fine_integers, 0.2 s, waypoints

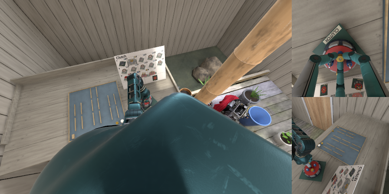R 312 -340 94, 0 0 -100, 99 11 0, 16, tips 0 -17 152, 14 8 151, -14 8 152. Base. Head -53 63. Camera 70 -52 885, 28 -36 -89, -79 -61 0
31156,-34033,9413,20962,23376,-3,1582,0,-1669,15197,1360,786,15113,-1406,812,15168,0,0,0,-9180,10966

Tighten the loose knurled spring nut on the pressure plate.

31088,-33950,9582,21362,22979,1,120,0,-935,14885,762,437,14769,-502,210,14666,2,0,-2,-9157,10966
